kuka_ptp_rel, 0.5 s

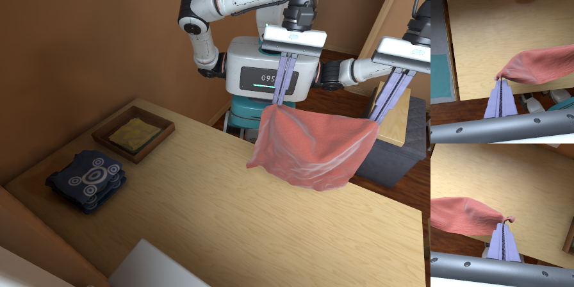R joints 140 2 -90 68 -55 106 -101, 394 25 362, 21 -4 -98, -15 -99 1, 2. L joints 141 45 -96 86 -60 110 -152, 427 251 362, 20 -7 -98, -31 -95 1, 2. Torso joints 207. Base. Camera 908 -32 690, -69 -15 -71, -21 98 0

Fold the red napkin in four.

R: PTP_REL {A1 0.05, A2 0.01, A3 0.03, A4 0.10, A5 0.02, A6 0.03, A7 0.08}
R: GRIP(5.4)
L: PTP_REL {A1 -0.14, A2 -0.28, A3 0.06, A4 -0.29, A5 0.05, A6 0.26, A7 -0.47}
L: GRIP(4.5)
SET_base({forward 0.0, left -0.1, turn_left -13.17})
